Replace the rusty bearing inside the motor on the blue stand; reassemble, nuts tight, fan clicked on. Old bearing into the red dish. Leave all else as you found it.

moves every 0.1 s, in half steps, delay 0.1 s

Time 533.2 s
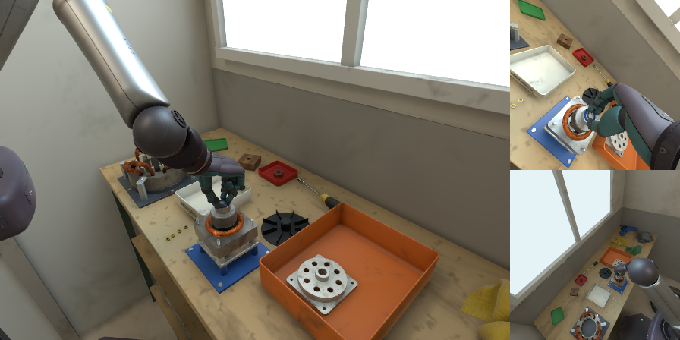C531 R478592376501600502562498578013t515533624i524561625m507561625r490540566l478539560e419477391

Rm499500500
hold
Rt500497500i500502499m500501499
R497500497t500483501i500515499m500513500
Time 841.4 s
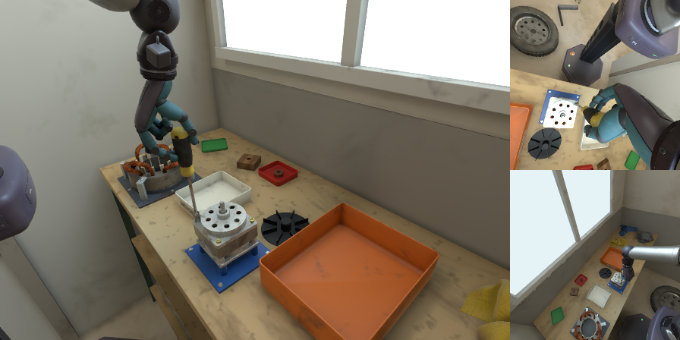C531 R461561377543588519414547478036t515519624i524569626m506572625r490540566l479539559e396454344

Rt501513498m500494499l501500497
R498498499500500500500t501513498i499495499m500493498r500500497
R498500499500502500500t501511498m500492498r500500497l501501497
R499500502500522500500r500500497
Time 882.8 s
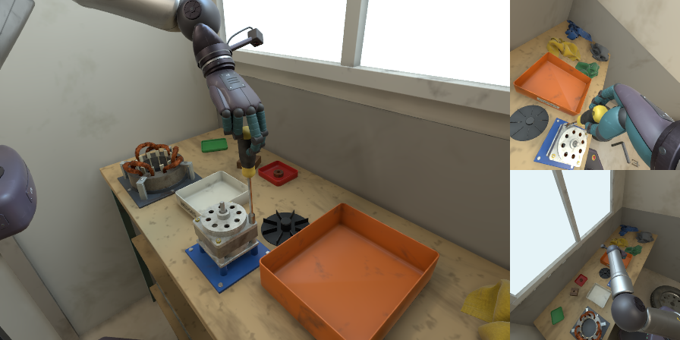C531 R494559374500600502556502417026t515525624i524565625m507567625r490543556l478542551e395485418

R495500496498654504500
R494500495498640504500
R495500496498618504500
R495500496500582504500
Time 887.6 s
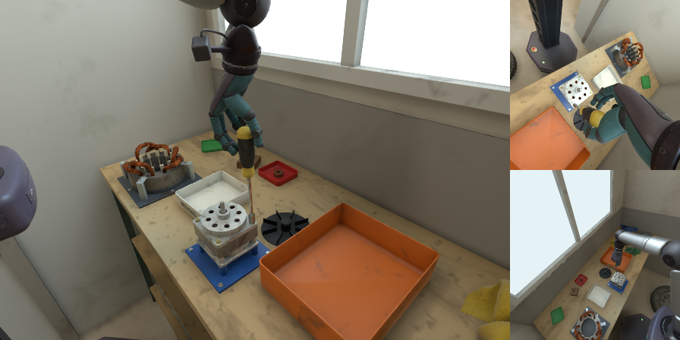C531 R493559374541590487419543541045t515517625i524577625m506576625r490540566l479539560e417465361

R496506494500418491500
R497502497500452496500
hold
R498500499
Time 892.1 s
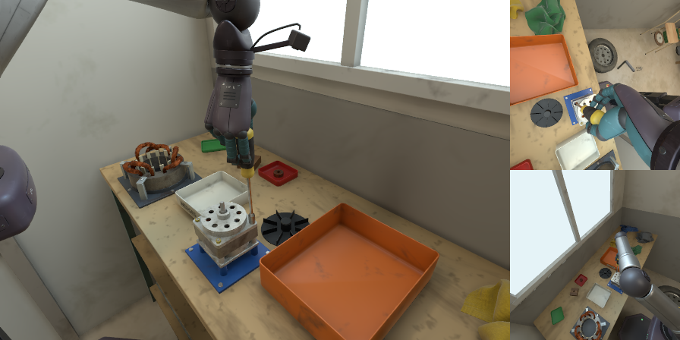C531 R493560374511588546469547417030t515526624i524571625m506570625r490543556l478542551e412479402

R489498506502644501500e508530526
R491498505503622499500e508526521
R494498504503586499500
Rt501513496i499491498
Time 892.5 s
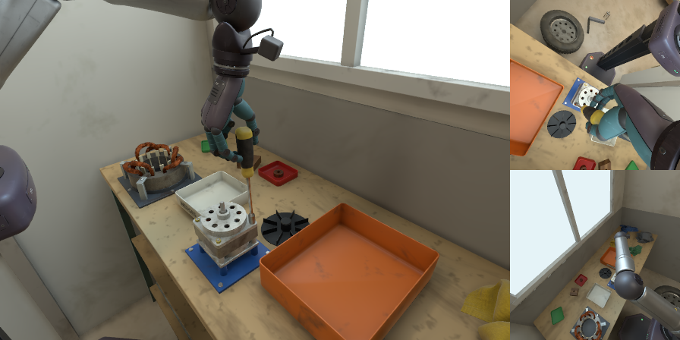C531 R493560374538589527421546459030t515526624i524571625m506570625r490543556l478542551e413484406

Rt500510498i499493499m500491498
Rm500492497
hold
hold
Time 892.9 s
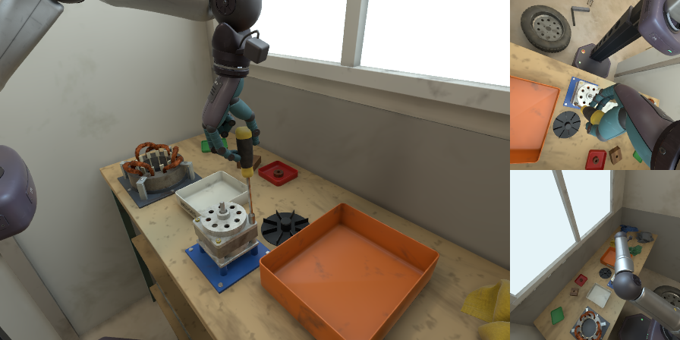C531 R493560374542588521416546472030t514526624i523571625m506570625r490543556l478542551e414485407

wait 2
Rt501508498i500495499m500494498
Rt500503500i500498500m500498500
Rt500499500i500501500m500501500
Rt500497500i500503500m500503500
Rt500495500i500505500m500505500
Rt501493500i500506500m500506500r500498504l501498502
R499500497i500502500m500503500r500499504l500499503
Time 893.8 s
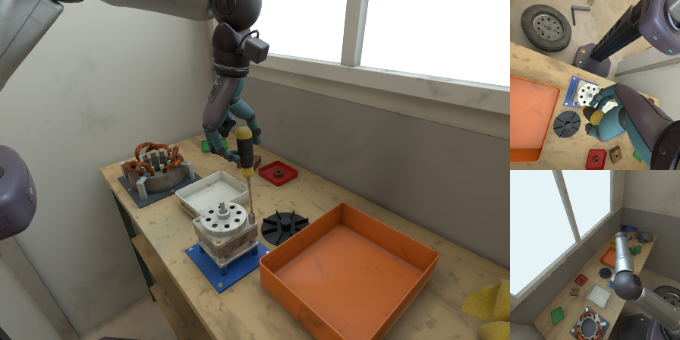C531 R493560374542588522416547472036t514523624i524575626m506573625r490543556l478542551e414485407

Rr500498507l501498506
R499500497500496500500t500499500
R500496496500476500500i500499500r500500504l500500502
R501494494500446500500r500500502l500500502
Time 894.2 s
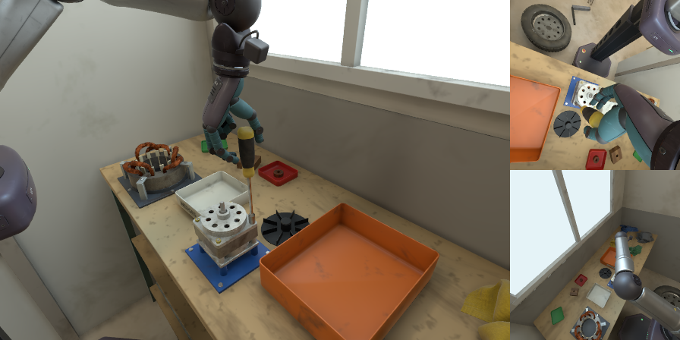C531 R493560374542588522416547472045t515517624i524577626m506576625r490541561l479540556e414485407

R504490491500408500500r500500502
R506490492500376500500
R510492492500354500500r500500502l500500501e496472474
R511494494500344500500l500500501
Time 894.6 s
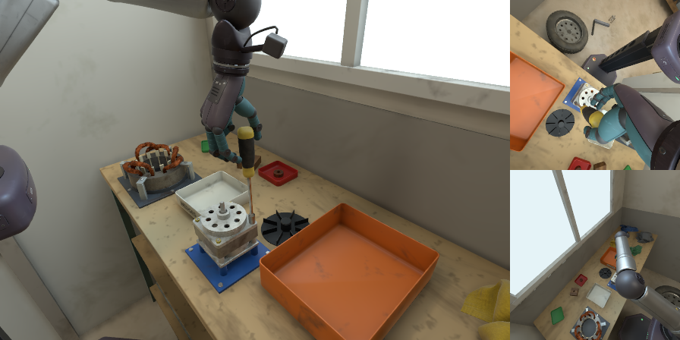C531 R493559374531588536432547443044t515517624i524576626m506576625r490541565l479539558e413482404

R513498495500340500500
R512498499500338500500
R511498501500336500500
R509498504500336500500
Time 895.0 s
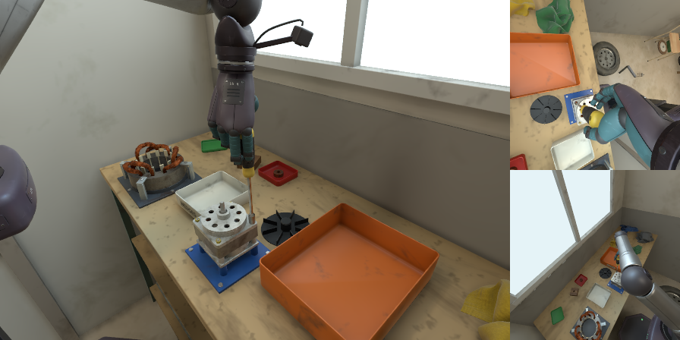C531 R494559374496588548495547412044t515517624i524576626m506576625r490541566l478539559e413477399

R510498507501336498500e497468454
R507498510499338497500
R506498511499338497500
R501498512499338497500
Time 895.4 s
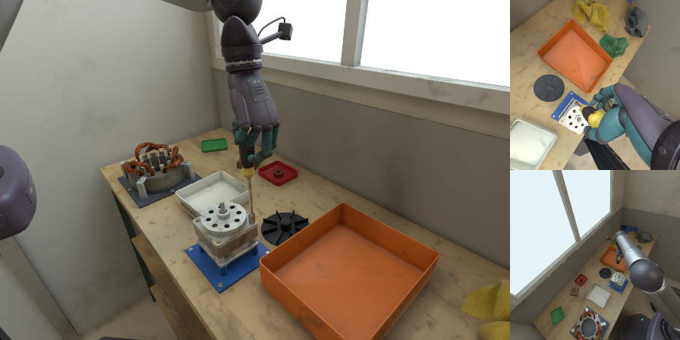C531 R494559374461588528563548438044t515517624i524576626m506576625r490541566l478539559e412472392

R499498513500338500500
R497498512500338500500
R493498510500336500500
R491498509501336498500
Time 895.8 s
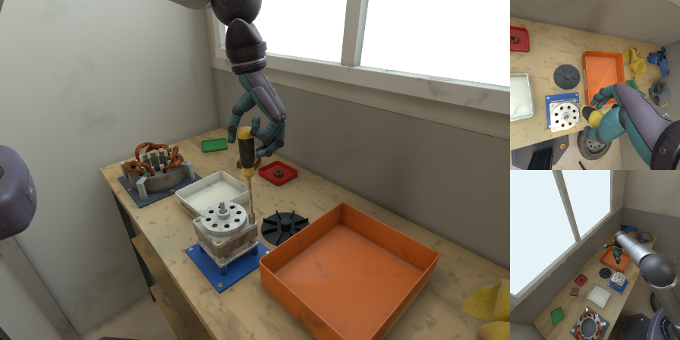C531 R494559375453588490588548505044t515517624i524576626m506576625r490541566l478539559e413467383

R488498508501336498500e503484444
R487498505501338498500e505488450
R485498504503338499500e505490454
R486498502502338501500
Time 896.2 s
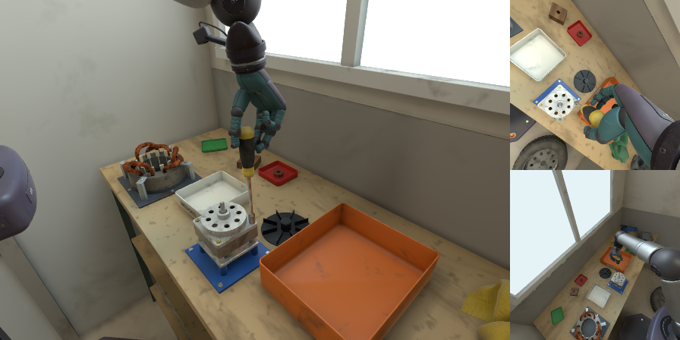C531 R494559375472588461561548563044t515517624i524576626m506576625r490541566l478539559e413465374

R486498498502336501500
R486498496500336500500
R486498492501336498500
R487500490502338501500
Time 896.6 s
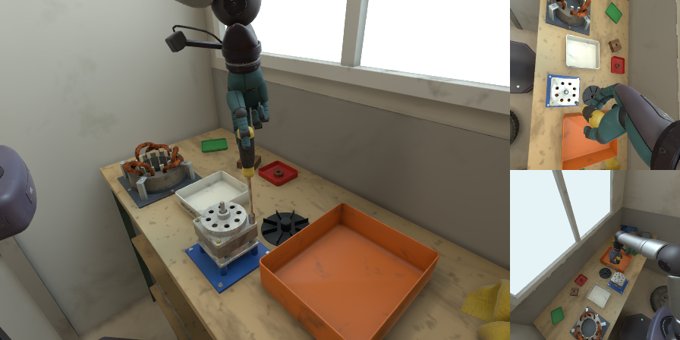C531 R493559375515588455484547587044t515517624i524576626m506576625r490541566l478539559e414463367

R491502487502338501500
R492504488502342501500
R497506488500358500500
R496508489500384500500
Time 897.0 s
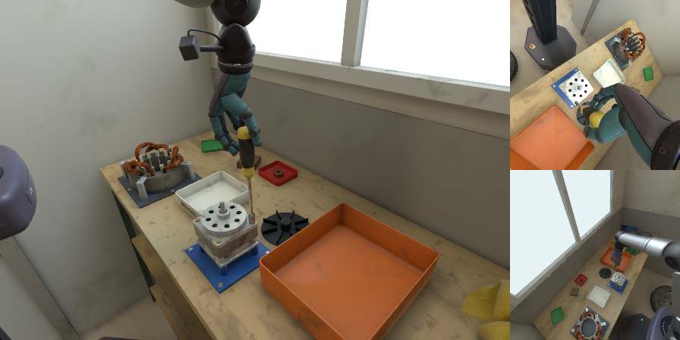C531 R493559375542588477430547553044t515517624i524576626m506576625r490541566l478539559e415463362

R499506493500422500500
R497504497
hold
hold
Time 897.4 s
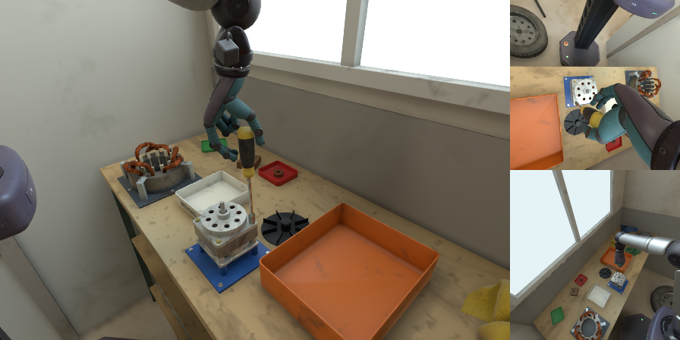C531 R493560374547588505412547503044t515517624i524576626m506576625r490541566l478539559e416463359

R498498499500498500500
hold
hold
Rt500505500i500494500m500495500
hold
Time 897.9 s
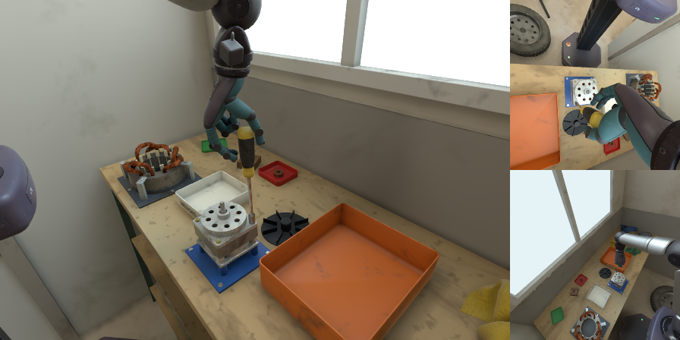C531 R493560374547588507412547501044t515517624i524576626m506576625r490541566l478539559e416463359

Rt500505500i500494500m500495500
Rt500504500i500494500m500495500
Rt500499500i500494500m500499500
Rt500503499i500498499m500498499
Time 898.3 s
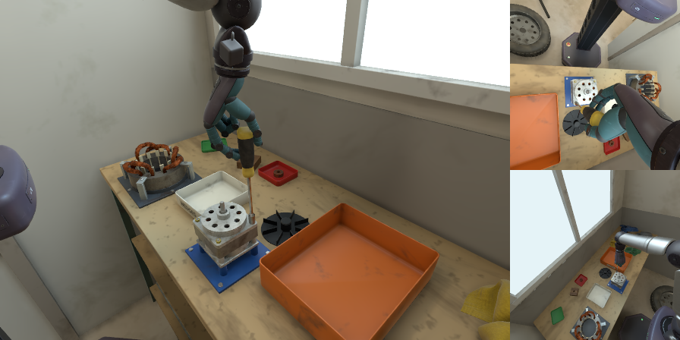C531 R493560374547588507412547501034t515522624i524569626m506571626r490541566l478539559e416463359

Rt501511498i499496498m500495498r500500498l501500498
Rt501518496i499494498m500493497r500500497
Rt501512498m500494498l501500497
Rt500509498i499492499m500493498r500500497
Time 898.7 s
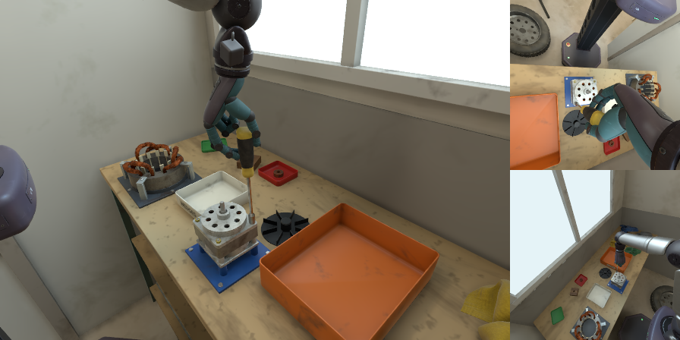C531 R493560374547588507412547501030t515526624i524569625m506571625r490541564l479539558e416463359

R498500499500504500500m500492498r500500497l501500498
R497500501500526500500i499492498r500500497l500500498
R498500504501554498500t500510498r500500497l500500498
R501498507499592497500t501513498i499492498m500492498l500500498
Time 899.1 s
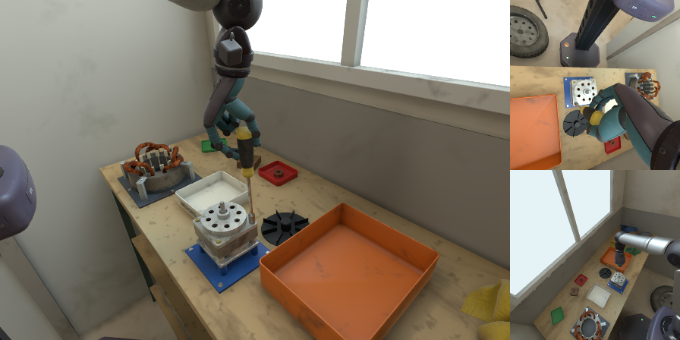C531 R493560374546588505411546503030t515525624i524569626m506570625r490541561l479539555e416464359

R502498510499624497500t501515497i499491498m500491497r500501497l500501498e493500530
R504498511499646497500l500501498
R507500510499658497500t501515496r500501498l500501498
R507500508499662497500m500490497r500501498
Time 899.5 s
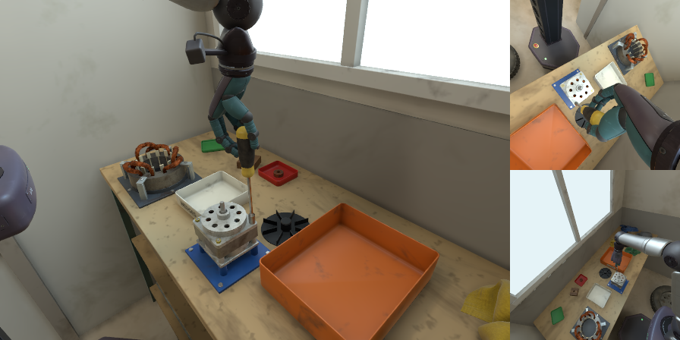C531 R493560375540588476431546555030t515525624i524569625m506571625r490541558l479540552e416464362

R511500505499662497500
R512500503499662497500
R512500499498662499500r499501499l500501499
R512500497498664499500e491508553
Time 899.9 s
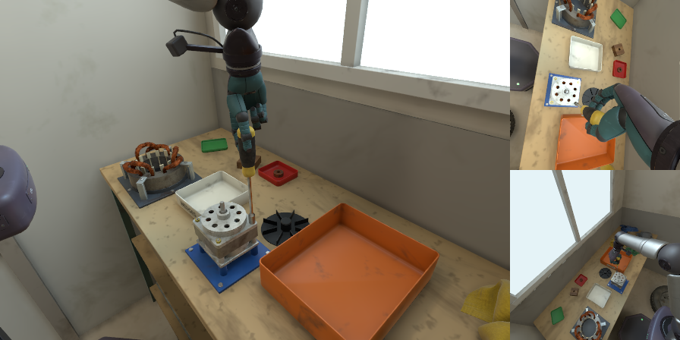C531 R494560375509588454495546588029t515526624i524569625m506571625r490542556l478541551e415464367

R511500494498664499500e493510558
R510500492498664499500e493512563
R508500488497662501500e493516563
R506500487497662501500
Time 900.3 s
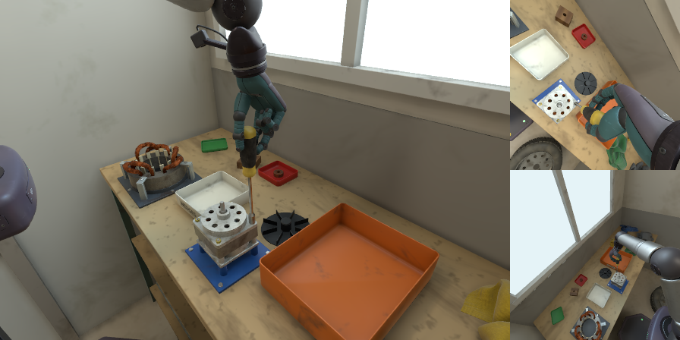C531 R494560375475588460556546568029t515526624i524569625m506571625r490543556l478542551e414465374

R504500486497662501500
R500500485497664501500
R498500486499664502500
R494500484499664502500
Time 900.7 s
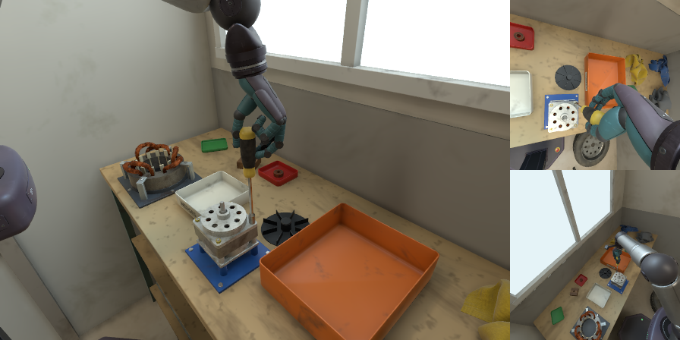C531 R494560375453588497588546494029t515526624i524569625m506571625r490543556l478542550e413468383

R493500486499662502500e503540565
R491500487501662503500e504542563
R489500491501662503500
R485498493501664503500
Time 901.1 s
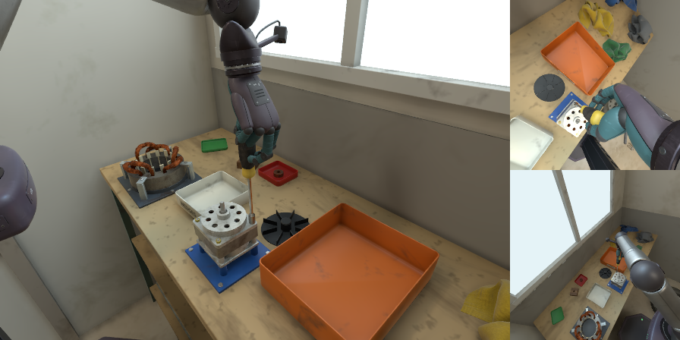C531 R494560374467588533554546430029t515526624i524569625m506571625r490543556l478542550e412472393

R485500495501664503500
R485500500502664501500
R484500501502662501500
R485500504502662501500e508536535
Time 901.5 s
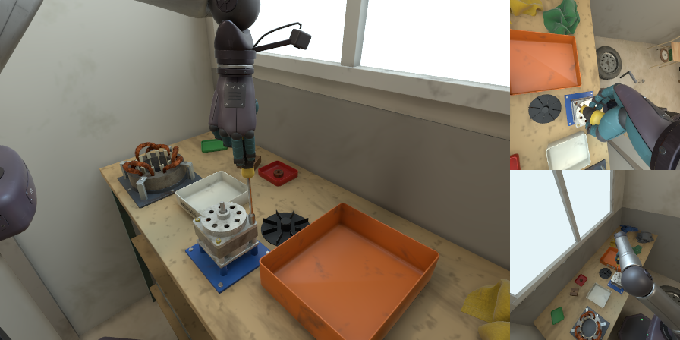C531 R493560374503588547483546413029t515526624i524569625m506571625r490543556l478542550e412478400

R487500505502658501500e507536532
R490498507503642499500e507532527
R493500506503616499500
R496500505503578499500t502514497i498490497
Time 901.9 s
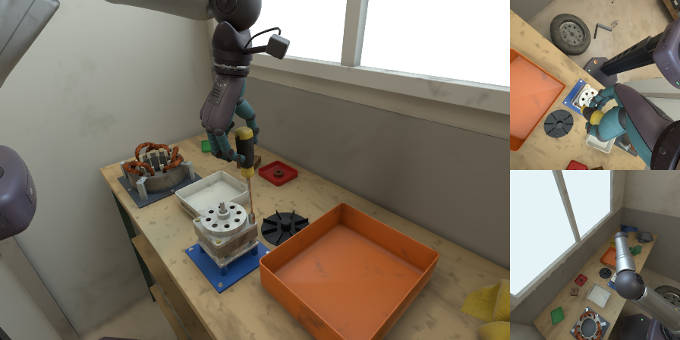C531 R493560374535589531426546451029t515526624i524569625m506571625r490543556l478542550e413483405

R497500501
hold
hold
hold
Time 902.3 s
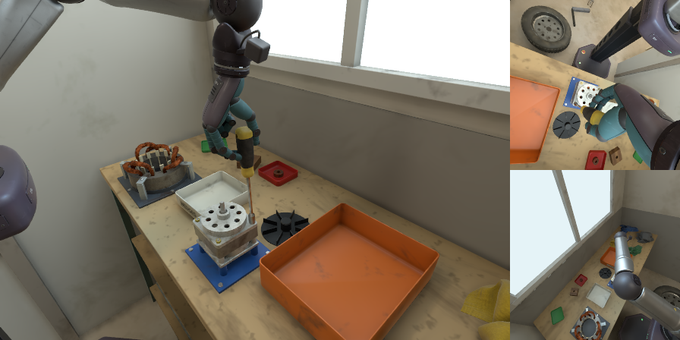C531 R493560374541589521416546472029t516526624i524569625m506570625r490543556l478542550e414485407

hold
Rt501510498i499492499m500492498
Rt500504499i500497499m500497499
Rt500499500i500501500m500501500
Rt500497500i500503500m500503500
Rt500495500i500505500m500505500
Rt500494500i500507500m500506500r500498504l500499504
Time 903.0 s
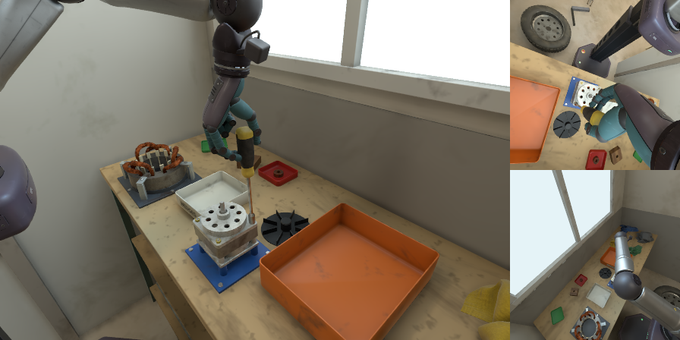C531 R493560374542588521416546472033t516523624i524570625m506572625r490543556l478542550e414485407

Ri499505500m500503500r500499504l500499503
Rr500498507l501498506
R499498497500496500500l501499502
R500494496500476500500r500500504l501498503
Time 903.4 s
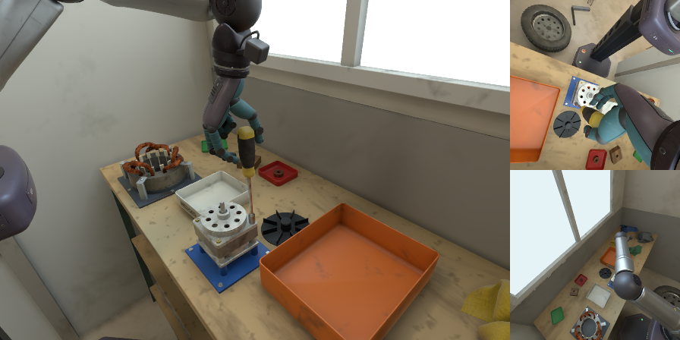C531 R493561374542588521416547472044t516518624i524577625m506577625r490541560l478540554e414485407

R501492494500446500500t499500501r500500502l501499503
R504490491501408498500r500500502
R507490490500376500500r500500502
R509492491500354500500e496472474
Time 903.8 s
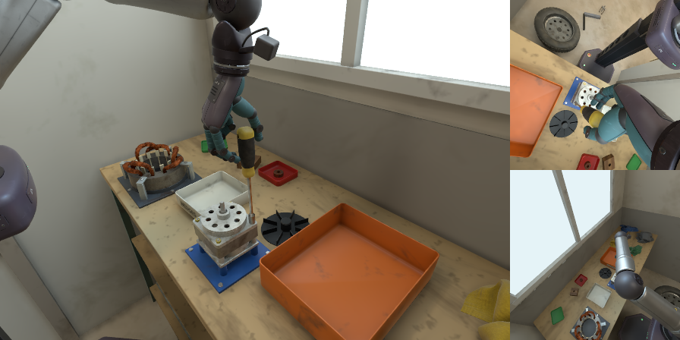C531 R493560374537588530424547455044t515517624i523577625m506576625r490540565l479539558e413483405

R512494492500344500500r500500501l500500501e498472471
R512498497500338500500e497472468
R512498499500338500500e497468463
R511500501500338500500
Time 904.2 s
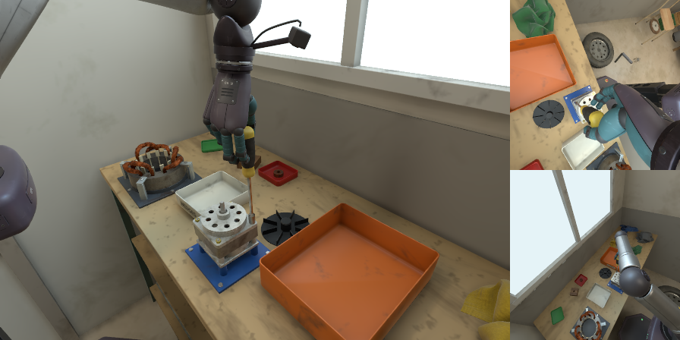C531 R494559374506588547477547415044t515518625i523577625m506576625r490540566l479538559e413479401

R509498504500338500500
R510498507500336500500
R507498510499336497500
R504498511499336497500
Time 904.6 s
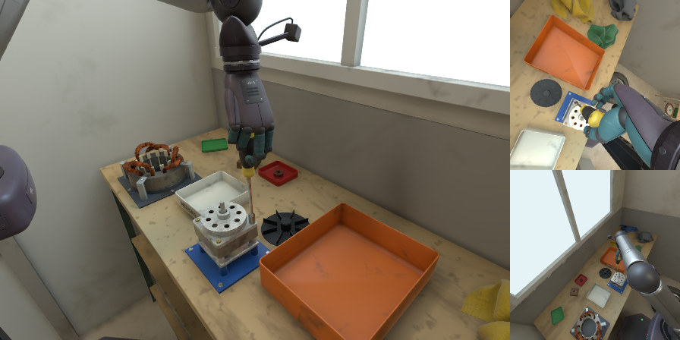C531 R494559374468588536548548426044t515518625i523577625m506576625r490540566l479538560e413473394

R501498512501338498500e498470446
R499498513500338500500
R497498512501338498500
R495498511501338498500
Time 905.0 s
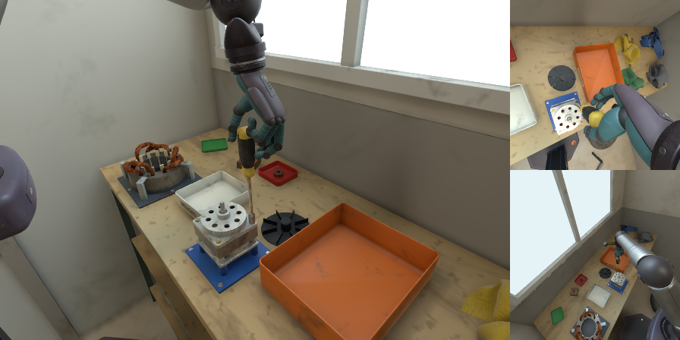C531 R494559375452588500587548487044t515518625i523577625m506576625r490540566l479538560e412468386

R491498509501336498500
R490498508501336498500
R487498505501336498500
R486498502501338498500e506490452
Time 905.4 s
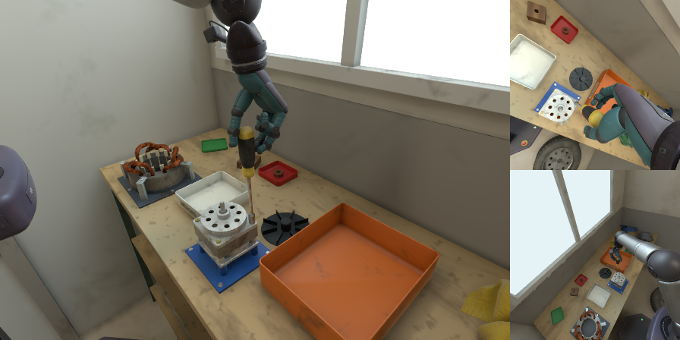C531 R494559375468588464567548557044t515518625i523577625m506576625r490540566l479538560e413465376

R485498500500338500500
R486498498500338500500
R486498496502336501500
R487498494502336501500
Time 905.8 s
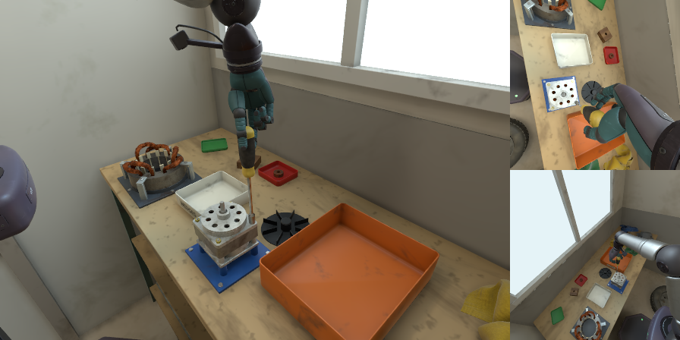C531 R493559375506588452503548588044t515518625i523577625m506576625r490540566l479538560e413463369

R487500490502336501500
R490502489502338501500
R492504488500342500500
R495506487500360500500e509504480
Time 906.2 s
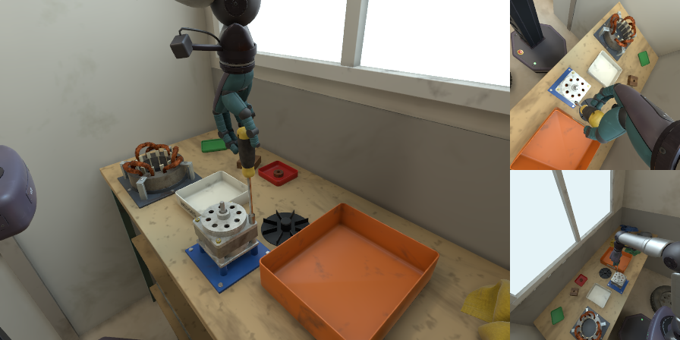C531 R493559375539588473436547560044t515518625i523577625m506576625r490540566l479538560e414463363

R496508489500384500500
R497506492500422500500
hold
hold
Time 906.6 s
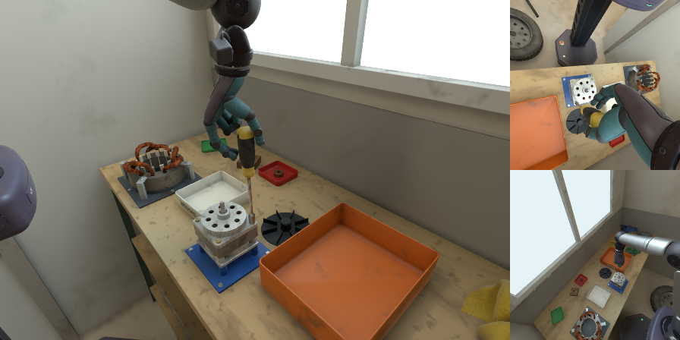C531 R493560374548588503412547508044t515518625i523577625m506576625r490540566l479538560e415463360

hold
hold
hold
Rt500506500i500495500m500495500
hold
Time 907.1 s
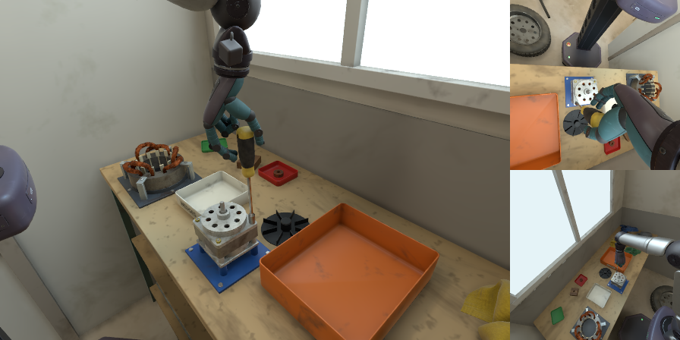C531 R493560374547588506412547501044t515518625i523577625m506576625r490540566l479538560e415463359

Ri500495500m500495500
Rt500500499i500495500m500500499
Ri500495500
Rt500501500i501500500m500499500
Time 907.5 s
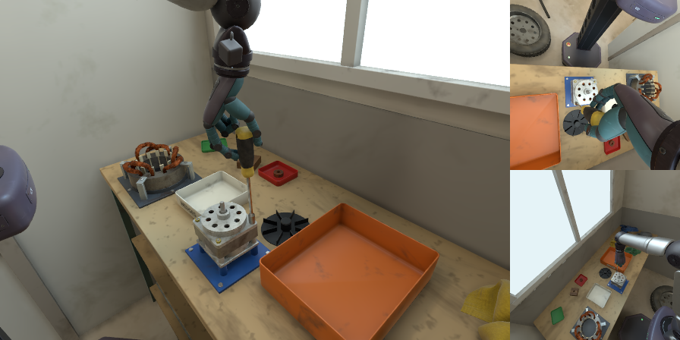C531 R493560374547588506412547501036t515522625i523572625m506573626r490540566l479538560e415463359

Rt501513498i500497499m500494499r500500499l500501499
Rt502522495i499492498m500490498r500500497l501500497
Rt501518496i499492498
R500500500500500500500t501517496i499490498m499488497r500500497l501501497
